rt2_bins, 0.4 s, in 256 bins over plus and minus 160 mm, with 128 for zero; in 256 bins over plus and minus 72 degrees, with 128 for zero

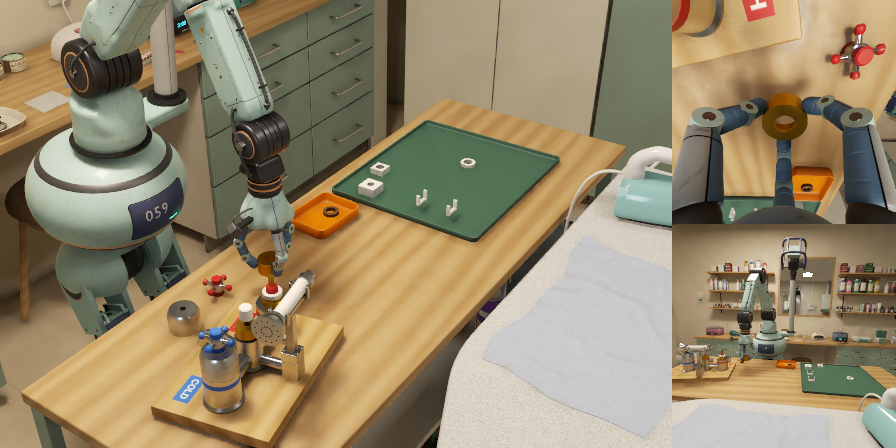R 441 -52 72, 0 0 -100, -88 47 0, 42, tips 0 -29 146, 26 15 147, -25 14 146. Base. Camera 1333 -1040 996, -51 67 -54, 81 59 -2

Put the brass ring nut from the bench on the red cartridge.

0 154 98 181 128 128 128 206 128 128 128 128 128 128 128 128 128 128 128 128
